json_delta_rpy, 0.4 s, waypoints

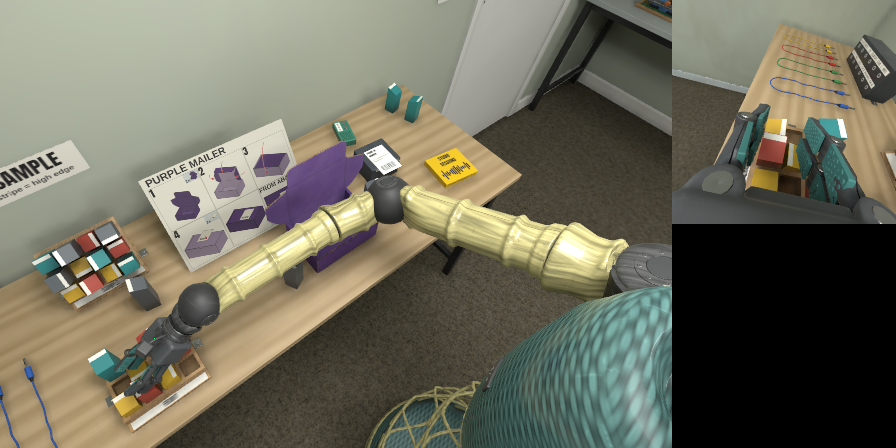R 774 376 147, 24 77 -59, 95 -30 0, 47. Base. Camera 332 303 1053, 31 -47 -83, -80 -60 4

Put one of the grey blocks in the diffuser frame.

{"arm": {"position": {"x": -18.5, "y": -143.6, "z": 33.6}, "rotation": {"roll": 0.0, "pitch": -0.3, "yaw": -3.7}, "grip": 0.48}}
